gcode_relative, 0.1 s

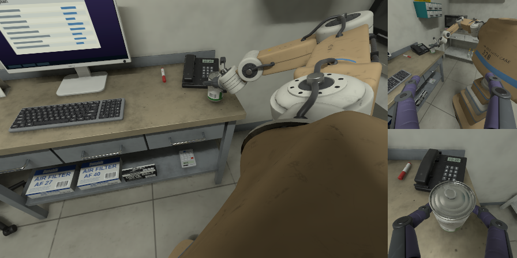R 359 -697 855, 52 -63 -58, -77 -63 0, 68, tips 0 -43 146, 0 41 146. L 393 95 1158, -35 -85 -39, -93 36 7, 126, tips 0 75 146, 0 -74 147. Camera 71 -69 1302, 37 -57 -74, -84 -55 0

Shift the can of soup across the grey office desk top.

T1 G91 G1 X0.7 Y2.9 Z-0.5 A0.0 B0.0 C0.0 S53.3
